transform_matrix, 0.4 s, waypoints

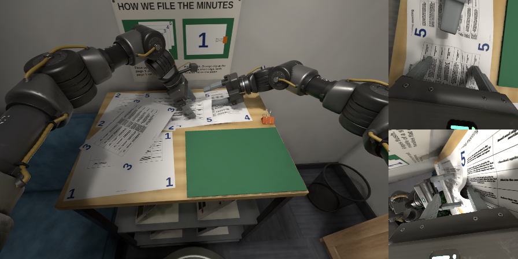R 681 -41 46, 3 91 -41, -1 -41 -91, 64. L 658 27 16, 1 -50 -86, -100 -2 0, 97. Base. Head 2 48. Camera 128 3 466, 67 2 -74, 3 -100 0
right matrix: 1.000 -0.011 0.027 0.681 -0.029 -0.406 0.913 -0.041 0.001 -0.914 -0.406 0.046; gripper: 0.064
left matrix: 0.020 -1.000 0.013 0.658 -0.864 -0.024 -0.503 0.027 0.503 -0.001 -0.864 0.016; gripper: 0.097
base: 0.000 0.000 0.000
head: 0.034 0.839

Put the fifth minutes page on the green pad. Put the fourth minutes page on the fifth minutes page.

right matrix: 1.000 -0.012 0.029 0.682 -0.031 -0.406 0.913 -0.028 0.001 -0.914 -0.406 0.045; gripper: 0.024
left matrix: 0.021 -1.000 0.012 0.650 -0.864 -0.024 -0.503 0.042 0.503 0.000 -0.864 0.037; gripper: 0.103
